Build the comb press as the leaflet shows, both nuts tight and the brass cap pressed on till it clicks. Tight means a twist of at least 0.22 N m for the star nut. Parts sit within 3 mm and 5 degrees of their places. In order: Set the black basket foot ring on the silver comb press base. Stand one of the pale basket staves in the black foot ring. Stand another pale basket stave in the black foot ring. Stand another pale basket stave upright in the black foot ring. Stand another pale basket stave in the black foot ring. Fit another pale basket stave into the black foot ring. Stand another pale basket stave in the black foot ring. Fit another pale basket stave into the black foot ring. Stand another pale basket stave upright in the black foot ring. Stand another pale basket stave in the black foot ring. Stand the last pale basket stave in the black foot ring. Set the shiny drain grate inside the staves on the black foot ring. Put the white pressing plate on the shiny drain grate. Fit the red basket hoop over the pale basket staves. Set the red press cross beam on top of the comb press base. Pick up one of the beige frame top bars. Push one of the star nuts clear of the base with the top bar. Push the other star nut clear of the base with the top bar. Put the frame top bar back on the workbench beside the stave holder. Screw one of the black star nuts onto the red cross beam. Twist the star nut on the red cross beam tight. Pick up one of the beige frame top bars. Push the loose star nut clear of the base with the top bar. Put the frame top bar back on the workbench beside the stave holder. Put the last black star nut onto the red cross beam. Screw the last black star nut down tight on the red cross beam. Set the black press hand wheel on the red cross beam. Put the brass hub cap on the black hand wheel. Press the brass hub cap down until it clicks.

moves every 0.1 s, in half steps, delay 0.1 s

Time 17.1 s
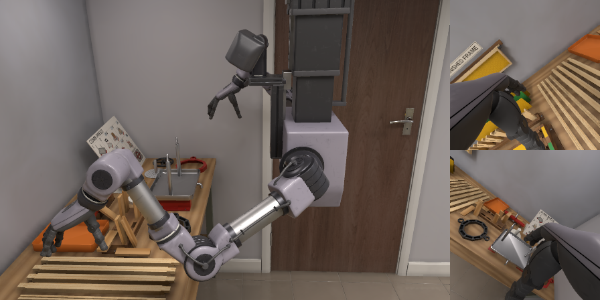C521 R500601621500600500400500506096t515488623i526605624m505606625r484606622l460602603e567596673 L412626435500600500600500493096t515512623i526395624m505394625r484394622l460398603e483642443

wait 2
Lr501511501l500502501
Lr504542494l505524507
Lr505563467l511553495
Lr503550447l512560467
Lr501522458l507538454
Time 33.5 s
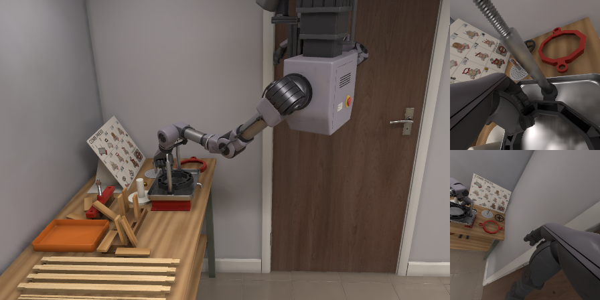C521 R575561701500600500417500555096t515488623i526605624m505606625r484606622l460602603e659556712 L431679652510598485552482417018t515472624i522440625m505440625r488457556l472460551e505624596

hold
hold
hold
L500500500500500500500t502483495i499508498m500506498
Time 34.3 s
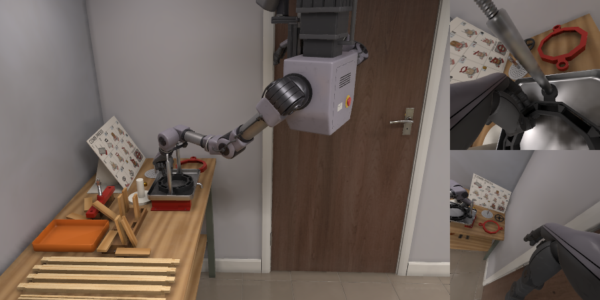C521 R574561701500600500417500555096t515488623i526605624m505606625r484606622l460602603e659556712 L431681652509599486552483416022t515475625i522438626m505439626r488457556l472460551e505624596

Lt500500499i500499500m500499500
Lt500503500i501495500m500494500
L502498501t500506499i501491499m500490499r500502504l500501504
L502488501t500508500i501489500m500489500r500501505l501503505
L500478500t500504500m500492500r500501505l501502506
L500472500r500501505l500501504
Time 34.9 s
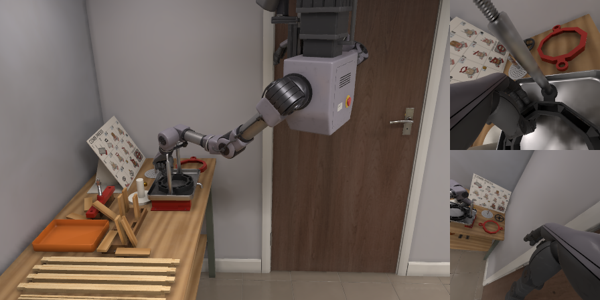C521 R574561701500600500417500555096t515488623i526605624m505606625r484606622l460602603e659556712 L431681652509599486552483417033t515479624i522432625m505431625r488458558l472461553e506624596

L500474500t500499500i500498500r500501505l500500503
L500484500r500501504l500500502
Lr500501502
hold
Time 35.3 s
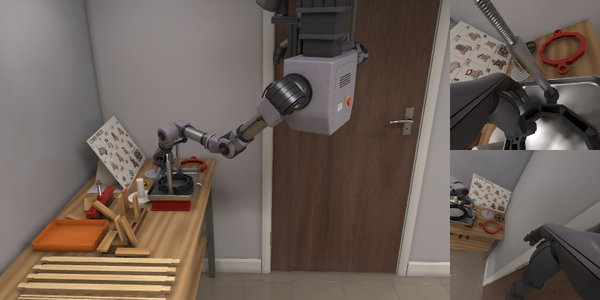C521 R574561701500600500417500555096t515488623i526605624m505606625r484606622l460602603e659556712 L431675652509599486552483417042t515482624i523425625m505425625r489459565l473462559e506624596

hold
L495492486501500498500t500503500i500497500m500497500
L486482469504502498500t500507500i501493500m500493500
L479474442508506499500t500508500i501492500m500492500
L476472419510508497500m500495500
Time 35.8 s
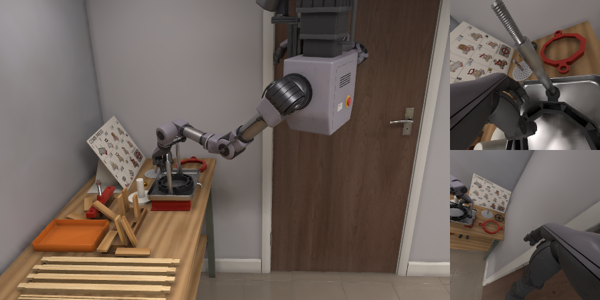C521 R575561701500600500417500555096t515488623i526605624m505606625r484606622l460602603e659556712 L430674650510599486552483416045t515483624i523423625m505423625r489460566l473462559e505625594

L480478400510510497500
L484484395510510497500
L492494391510512497500
L496500389508512496500
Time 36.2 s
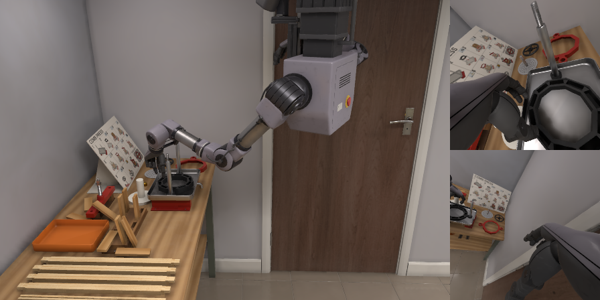C521 R574561701500600500417500555096t515488623i526605624m505606625r484606622l460602603e659556712 L425669630510599493546489412058t515490624i524417625m505417625r489460566l473462559e501632579

L499506392507512498500
L502506391506514499500
L503506390506514502500
L504506388505516504500
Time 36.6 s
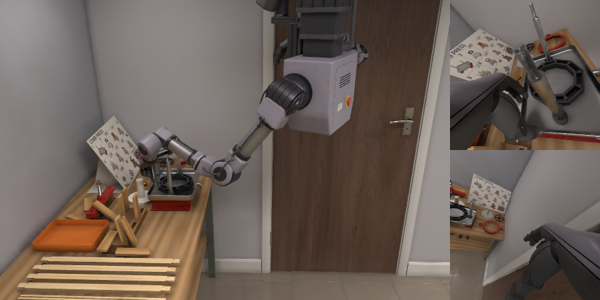C521 R574561701500600500417500555096t515488623i526605624m505606625r484606622l460602603e659556712 L425669608511599497537494407058t515490624i524417625m505417625r489460566l473462559e499636556

L508508390505516504500
L510510394503516502500
L512514391503516502500
L515516391502516504500
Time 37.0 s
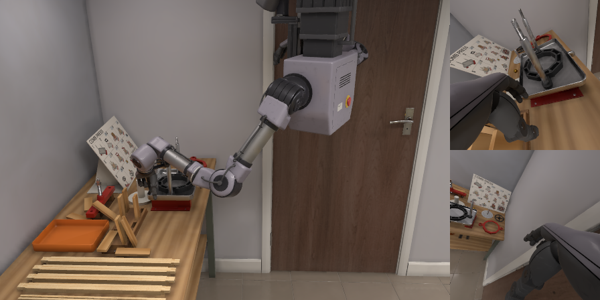C521 R574561701500600500417500555096t515488623i526605624m505606625r484606622l460602603e659556712 L426671585508600500526498404058t515490624i524417625m505417625r489460566l473462559e500635530

L515522394500514503500
L517526395499514502500
L514528398499512502500
L513532397498510503500
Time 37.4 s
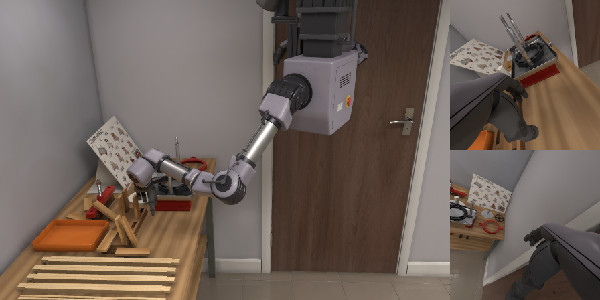C521 R574561701500600500417500555096t515488623i526605624m505606625r484606622l460602603e659556712 L429675562505600499516499401058t515490624i524417625m505417625r489460566l473462559e502626507

L503532400499508504500
L494532402500508507500
L481532406500508513500
L474534415501508516500
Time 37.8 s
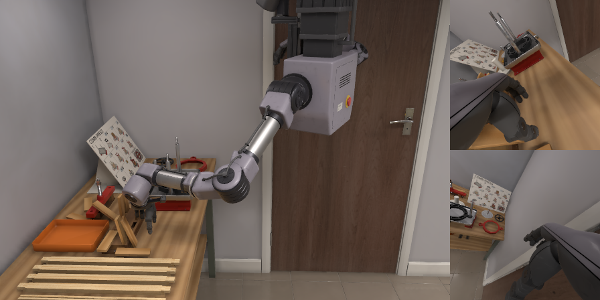C521 R574561701500600500417500555096t515488623i526605624m505606625r484606622l460602603e659556712 L429681541501600498509498400058t515490624i524417625m505417625r489460566l473462559e504616494

L473526440502506514500
L478518463502504511500
L488510483
hold
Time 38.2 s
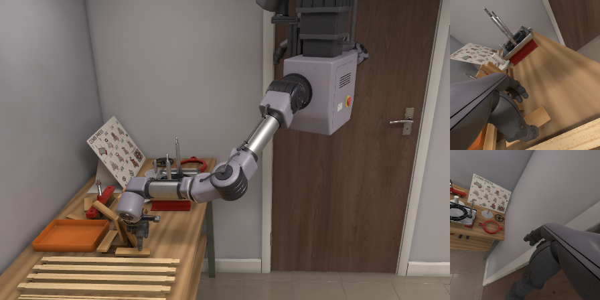C521 R574561701500600500417500555096t515488623i526605624m505606625r484606622l460602603e659556712 L424687527491600500504501400058t515490624i524417625m505417625r489460566l473462559e502614494

hold
hold
L500508500t500495500i500503500m500504500
L500516500t500493500i500505500m500505500
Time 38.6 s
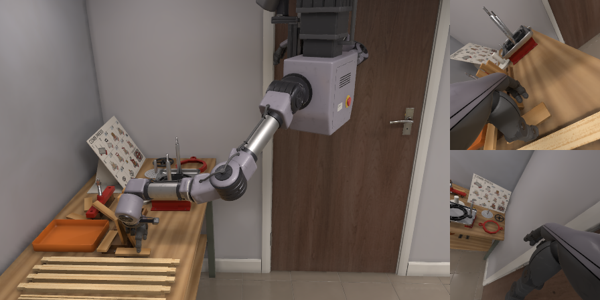C521 R574561701500600500417500555096t515488623i526605624m505606625r484606622l460602603e659556712 L423687526491600500504500400058t515490624i524417625m505417625r489460566l473462559e502615494

L500524500m500505500
L498528499t500496500i500505500m500505500
L498526499t500496500i500505500m500505500
L500520500i500505500m500505500
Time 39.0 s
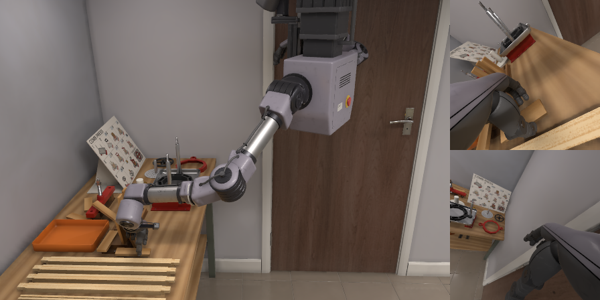C521 R574561701500600500417500555096t515488623i526605624m505606625r484606622l460602603e659556712 L423693526491600500504500400045t515483624i523423625m505424625r489460566l473462559e501618497

L500510500t500496500i499505500m500505500
Lt500496500i499505500m500505500
Lt500496500i499505500m500505500
Lt500496500i499506500m500505500
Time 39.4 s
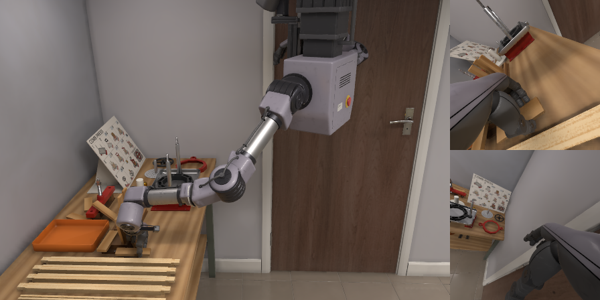C521 R574561701500600500417500555096t515488623i526605624m505606625r484606622l460602603e659556712 L423695526491600500504500400035t515479624i523428626m505429625r489460566l473462559e501619499

L500500500t500499500i500501500m500501500
Lt501487497i500505498m500505497r500500499l500500499
Lt502475493i499511497m500511496r500500497l500500497
L500498500502500501500t503468489i499515495m500515494
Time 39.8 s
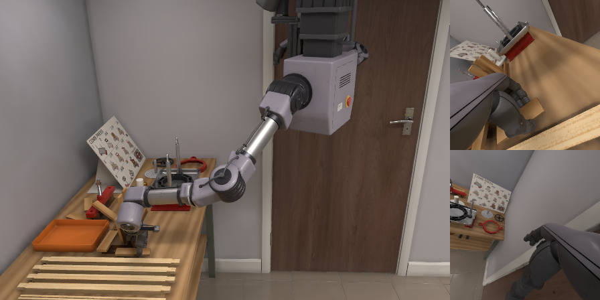C521 R574561701500600500417500555096t515488623i526605624m505606625r484606622l460602603e659556712 L423695526491600500504500400032t515478624i522431625m505431625r489460565l473462559e501619499

L500490497r500500497
L499480492500498500500i499517496m500516494r500500497l500500498
L501466488498492499500l500500498
L506460492500484497500r500500497l500500498
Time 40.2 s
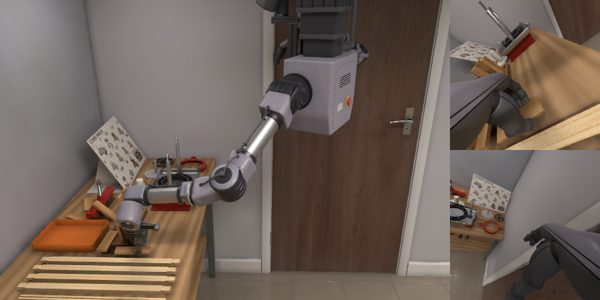C521 R574561701500600500417500555096t515488623i526605624m505606625r484606622l460602603e659556712 L423693525490600500505501400030t515476624i522431625m505431625r489460562l473462556e501618497

L518464506500472493500t504470490i499517495l500499498
L526474525503464490500r500499497l500499498
L534480541505460486500
L537484548506460485500i499516495r500499498l500499498
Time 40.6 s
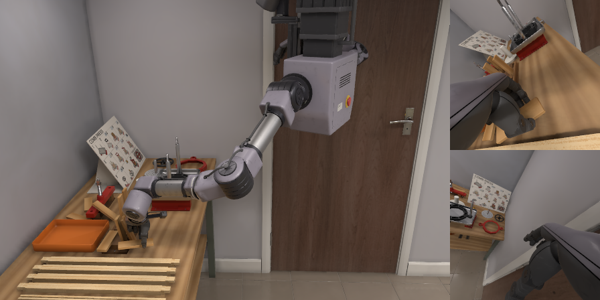C521 R574561701500600500417500555096t515488623i526605624m505606625r484606622l460602603e659556712 L427685527496600499527500404030t515476624i522431626m505431625r488459558l473461553e506609487

L538484556509462484500
L537484563512464484500
L535482567512466487500r500498499l500499499
L531480569514466488500
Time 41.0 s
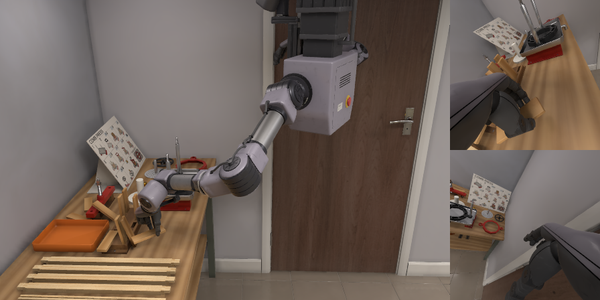C521 R574561701500600500417500555096t515488623i526605624m505606625r484606622l460602603e659556712 L435682540507600505551501414030t515476624i522431625m505431625r488459557l472461551e510604481

L529476577517466490500
L529470584522468491500
L531466591525470494500
L532464594529472495500
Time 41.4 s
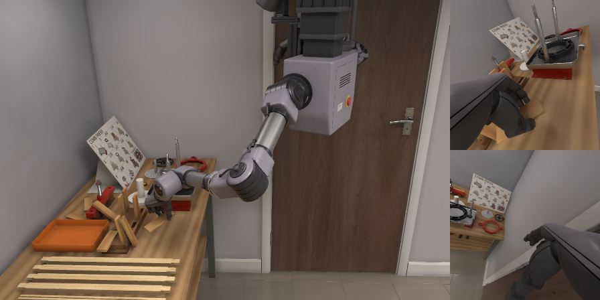C521 R575561701500600500417500555096t515488623i526605624m505606625r484606622l460602603e659556712 L441677554510598518568506427030t515476624i522431625m505431625r488457556l472460551e515608481

L534466594531476496500
L537466593532480497500
L540468596535484497500
L540470596535488497500
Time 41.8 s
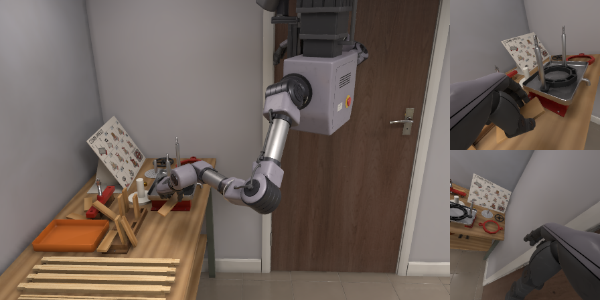C521 R574561701500600500417500555096t515488623i526605624m505606625r484606622l460602603e659556712 L449668577508590543581519445030t515476624i522431625m505431625r488457556l472460551e525623487

L538470596538488496500
L536472595538490496500
L532472597540490493500
L526470598542488491500
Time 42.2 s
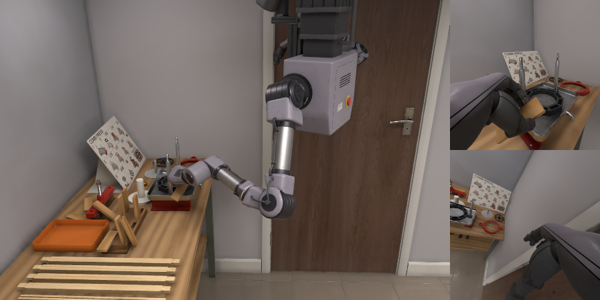C521 R575561701500600500417500555096t515488623i526605624m505606625r484606622l460602603e659556712 L458662598506575566586529458030t515476624i522431625m505431625r488457556l472460551e539640505

L519470594545486487500
L511474588545484484500
L499478582544482481500
L490482580544484478500
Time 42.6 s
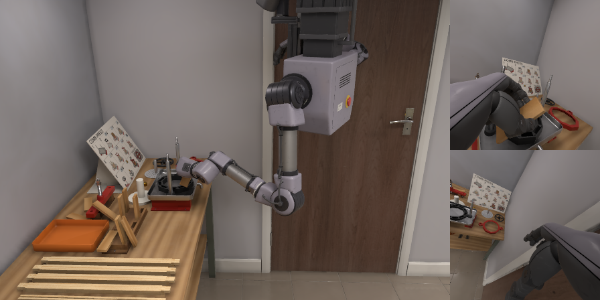C521 R574561701500600500417500555096t515488623i526605624m505606625r484606622l460602603e659556712 L461655619504549587593530478030t515476624i522431625m505431625r488457556l472460551e551651530

L480490580544486475500
L467498583543488473500
L455506583539494472500
L442510584533500473500
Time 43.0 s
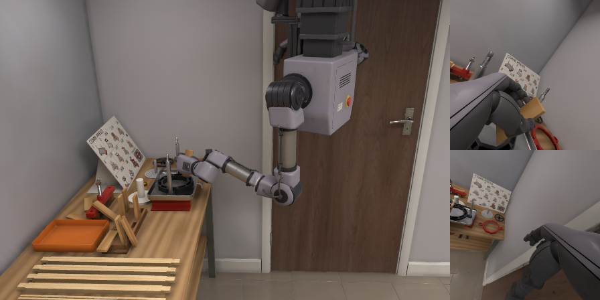C521 R575561701500600500417500555096t515488623i526605624m505606625r484606622l460602603e659556712 L457652635502523597598519494030t515476624i522431625m505431625r488457556l472460551e553652551

L433514572525502476500
L435516553519504482500
L450516530511504488500
L470514510
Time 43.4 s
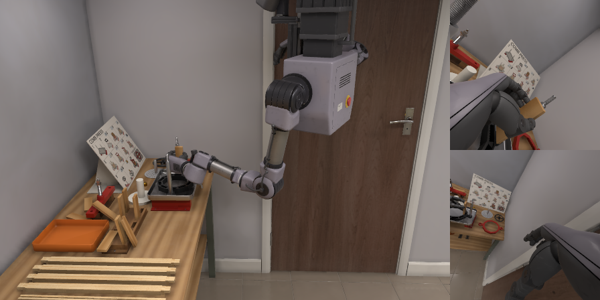C521 R574561701500600500417500555096t515488623i526605624m505606625r484606622l460602603e659556712 L443654651506500600600501494030t515476624i522431625m505431625r488457556l472460551e538651562

hold
L497504498
L498500499
hold
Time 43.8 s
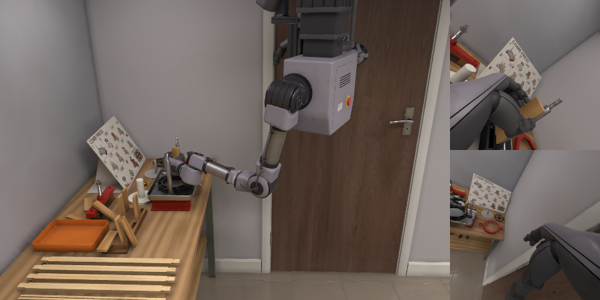C521 R574561701500600500417500555096t515488623i526605624m505606625r484606622l460602603e659556712 L441655652506500600600500494030t515476624i522431625m505431625r488457556l472460551e533650562

hold
L500504500
L500510500500498500500
L501512498
L501512498
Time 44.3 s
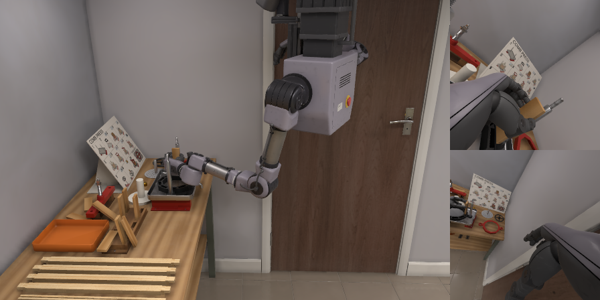C521 R574561701500600500417500555096t515488623i526605624m505606625r484606622l460602603e659556712 L441656652506500600600500494030t515476624i522431625m505431625r488457556l472460551e533650562

L500512497500500503500
L498512499
L500512500
L500512500
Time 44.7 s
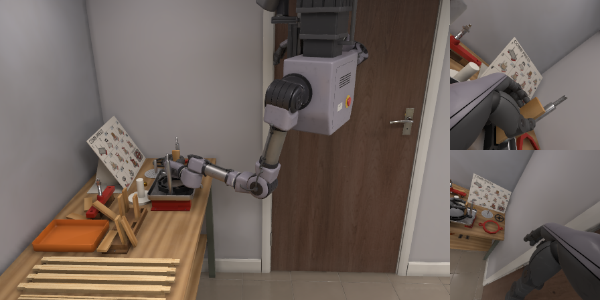C521 R574561701500600500417500555096t515488623i526605624m505606625r484606622l460602603e659556712 L441659651505500600600502495030t515476624i522431625m505431625r488457556l472460551e533650561

L500512500
L498512499
L500512500
L500512500
